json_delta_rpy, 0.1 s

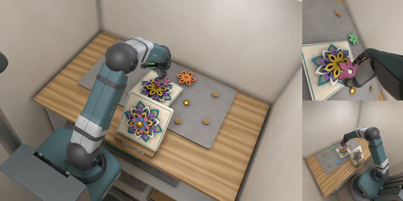R 627 3 123, -19 -27 -94, 89 36 -29, 32, tips 15 13 124, 15 76 125, 6 44 63. Base. Camera -218 -365 1209, 53 26 -81, 52 -85 7

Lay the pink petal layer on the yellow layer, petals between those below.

{"arm": {"position": {"x": 0.6, "y": 4.0, "z": -2.8}, "rotation": {"roll": 1.8, "pitch": -1.5, "yaw": -3.2}, "grip": 0.18}}
